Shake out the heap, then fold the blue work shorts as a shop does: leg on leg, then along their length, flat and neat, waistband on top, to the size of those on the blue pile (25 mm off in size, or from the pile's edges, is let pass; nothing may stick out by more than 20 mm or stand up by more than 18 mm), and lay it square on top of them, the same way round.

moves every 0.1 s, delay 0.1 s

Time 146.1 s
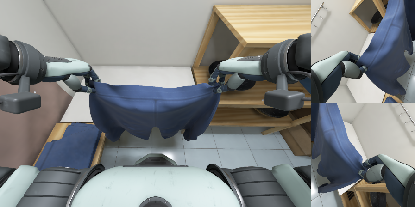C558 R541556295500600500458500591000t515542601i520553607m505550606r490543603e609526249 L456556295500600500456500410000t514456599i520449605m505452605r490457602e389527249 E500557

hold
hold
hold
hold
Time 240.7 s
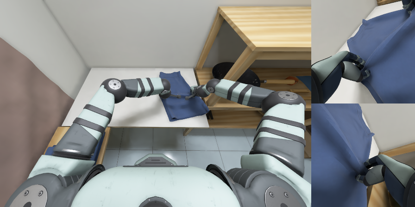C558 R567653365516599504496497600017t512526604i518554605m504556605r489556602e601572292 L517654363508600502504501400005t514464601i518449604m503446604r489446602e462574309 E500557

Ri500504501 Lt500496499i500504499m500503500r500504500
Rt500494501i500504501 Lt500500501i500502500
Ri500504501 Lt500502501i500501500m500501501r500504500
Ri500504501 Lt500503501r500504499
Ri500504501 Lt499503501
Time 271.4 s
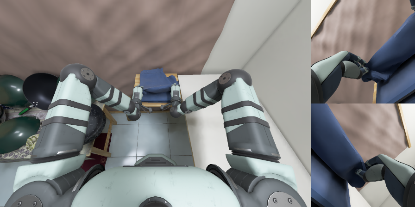C558 R530637365514561578498421562000t522537603i517552607m506545605r489540602e563565309 L476636361506562578502578438000t513462603i519450606m502453605r489459602e441560309 E500557

R500510488 L500513486
R500511488 L500513486
R500511488 L500513487
R501510488 L500513487
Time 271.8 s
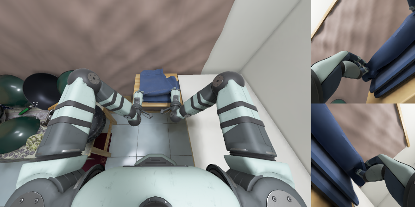C558 R530642361514561578498421562000t522537603i517552607m506546605r489540602e560568309 L477641356506562578502578438000t513462603i519450606m502453605r489459602e442566310 E500557

R501509488 L500513487
R500506492 L500508491
L499503496m503514493
Li497528485
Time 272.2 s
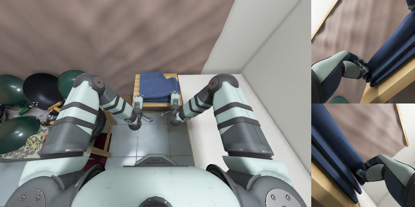C558 R530645358514561578498421562000t522537603i517552607m506546605r489540602e558570310 L477645353506562579502579438000t514462603i519450606m502452605r489458603e443569311 E500557

hold
Lt505465475
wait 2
R501500497501500500500 L500501498500500500500
R501501496502500500500 L500502497501500500500
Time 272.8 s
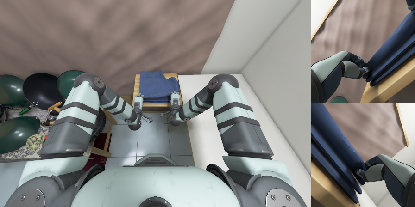C558 R530645358514561578498421561000t522537603i517552607m506546605r489540602e558570310 L476645353506561579502579438000t514462603i519450606m505452606r489458603e443569311 E500557

R500502494503500500500 L500502497
R500502494504501501500 L500502497501500500500
R501502493504501501500 L500503497502500500500
R501502493504500500500e488506501 L500503497502500500500
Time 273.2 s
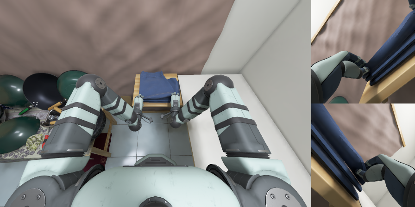C558 R530646356514557581499418557000t522537603i517552607m506546605r489540602e554572310 L477646352506559580502580440000t514462603i519450606m505452606r489458603e444571311 E500557

R501502494504500500500 L500503497502500500500
R500502495503500500500
hold
hold
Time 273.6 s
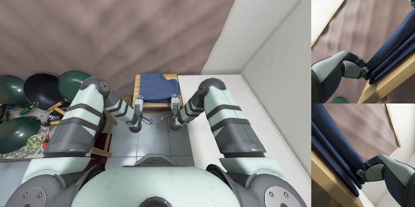C558 R530648355513553584498416554000t522537603i517552607m506546605r489540602e551575310 L477647352506557582501582442000t514462603i519450606m505452606r489458603e446574311 E500557

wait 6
R501499499i499472486 Lt505466476
Rt496527485i499475489m499490495r500502500 L500500499t503473484i498522489m499511494r500499500
R500498499t493508497i500487496m498497498r500506500 L500499500t500492497i498510496m499504498r500495500
R500497500t491496501i500495498m498500499r500507500 L499498500t499505501i499504499m499501499
R500496500t490490501i500499498m498505499r500508500 L499498500t499511501i501499499m500497499r500492499
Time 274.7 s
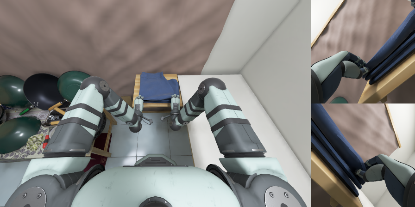C558 R530647355514553583498416554003t520534604i518551607m504547606r489545602e551574310 L477647352506558581501581442001t514464603i517450606m503451606r489454603e445573311 E500557

R500496500t490495500i500496498m499501499r500503500 L500497501t499508501i501502499m500500499r500496499
R500496500t493495500i500500499m499504500r500504500 L500497501t499509501i500498499m501497500r500495500
R500497501t496496499m500502500r500503500 L500496501t500504501i500498500
R500497501t498493500i500505500m500505501r500506500 L500496500t500505500i500494500m500495500r500495500
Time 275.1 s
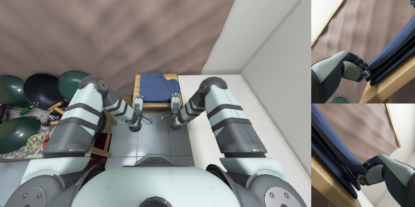C558 R531646355514553583499416554013t510526604i518551605m503551605r489551602e551573310 L476646352506558581501581442013t513474605i518449605m504449605r489448602e445572311 E500557

R500497500t500497500i500503500m501502500r500503500 L501497500t500501500i500498500m500498500r500498500
R500497500t503498500i500505500m500504500r500505500 L500497500t500503500i500496500m500496500r500496500
R500497500t503500500i500503500m500502500r500503500 L500497501t500501500i500498500m500498500r500498500
R500497500t502497500i500505500m500505500r500505500 Lt500504500i500495500m500495500r500495500
